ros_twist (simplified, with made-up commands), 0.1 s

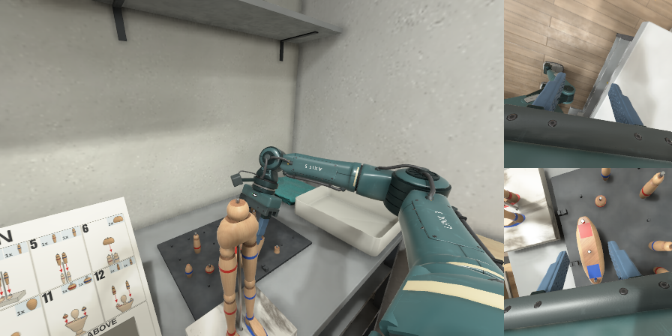R 460 -348 110, 0 42 -91, 100 -3 -2, 60. L 182 511 101, 1 0 -100, 99 10 1, 66. Base. Head -40 20. Camera 101 -60 464, 72 -60 -34, -64 -77 0

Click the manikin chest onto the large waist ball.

right_twist: {linear: {x: 0.000, y: -0.001, z: -0.012}, angular: {x: 0.00, y: 0.00, z: 0.00}}
right_gripper: {position: 0.060}
left_twist: {linear: {x: 0.000, y: 0.000, z: 0.000}, angular: {x: 0.00, y: 0.00, z: 0.00}}
left_gripper: {position: 0.066}
cmd_vel: {linear: {x: 0.000, y: 0.000}, angular: {z: 0.00}}
head: {pan: 0.00, tilt: 0.00}
